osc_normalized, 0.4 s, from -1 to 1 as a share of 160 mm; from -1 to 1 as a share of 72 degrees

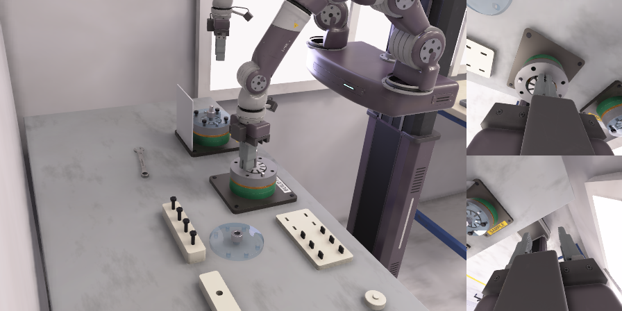R 348 -379 1053, 0 0 -100, -33 -94 0, 56. L 489 147 938, 0 1 -100, 29 -96 0, 3. Base. Camera 978 1084 1527, -38 -79 -47, -91 41 6

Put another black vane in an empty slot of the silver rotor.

[0.000, 0.000, 0.000, 0.000, 0.000, 0.000, -0.19, 0.003, 0.003, -0.014, 0.000, 0.000, 0.000, 1.00, 0.000, 0.000, 0.000]
